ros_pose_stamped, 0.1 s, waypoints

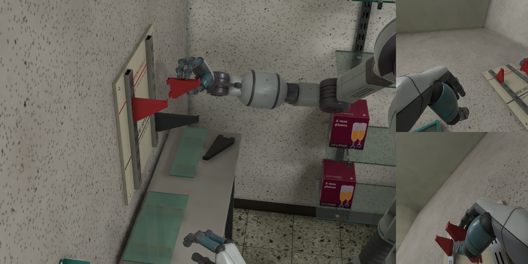R 690 -210 402, 24 97 -1, 32 -7 94, 37, tips 21 27 153, 30 82 154, 6 88 154. L 550 417 302, 85 -47 -25, -21 13 -97, 31, tips 22 -32 153, 30 -83 155, 6 -84 154. Base. Camera 383 1303 1256, 15 -81 -56, -98 -18 0
right_pose: {position: {x: 0.6898, y: -0.2100, z: 0.4024}, orientation: {x: -0.203, y: -0.680, z: -0.703, w: 0.033}}
right_gripper: {position: 0.0372}
right_thumb: {thumb_x: 0.0213, thumb_y: 0.0275, thumb_z: 0.1530}
right_index: {index_x: 0.0295, index_y: 0.0818, index_z: 0.1542}
right_middle: {middle_x: 0.0056, middle_y: 0.0883, middle_z: 0.1540}
left_pose: {position: {x: 0.5496, y: 0.4169, z: 0.3020}, orientation: {x: -0.398, y: 0.682, z: -0.528, w: 0.313}}
left_gripper: {position: 0.0305}
left_thumb: {thumb_x: 0.0215, thumb_y: -0.0325, thumb_z: 0.1527}
left_index: {index_x: 0.0297, index_y: -0.0832, index_z: 0.1547}
left_middle: {middle_x: 0.0060, middle_y: -0.0836, middle_z: 0.1541}
base: {forward: 0.0000, left: 0.0000, turn_left: 0.000}

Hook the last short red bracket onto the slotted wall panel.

right_pose: {position: {x: 0.7148, y: -0.2360, z: 0.4324}, orientation: {x: -0.113, y: -0.690, z: -0.712, w: 0.061}}
right_gripper: {position: 0.0227}
right_thumb: {thumb_x: 0.0243, thumb_y: 0.0557, thumb_z: 0.1455}
right_index: {index_x: 0.0295, index_y: 0.0645, index_z: 0.1488}
right_middle: {middle_x: 0.0064, middle_y: 0.0792, middle_z: 0.1518}
left_pose: {position: {x: 0.5493, y: 0.4164, z: 0.3025}, orientation: {x: -0.397, y: 0.682, z: -0.529, w: 0.313}}
left_gripper: {position: 0.0309}
left_thumb: {thumb_x: 0.0216, thumb_y: -0.0322, thumb_z: 0.1528}
left_index: {index_x: 0.0297, index_y: -0.0831, index_z: 0.1545}
left_middle: {middle_x: 0.0060, middle_y: -0.0838, middle_z: 0.1541}
base: {forward: -0.0002, left: 0.0005, turn_left: 0.000}
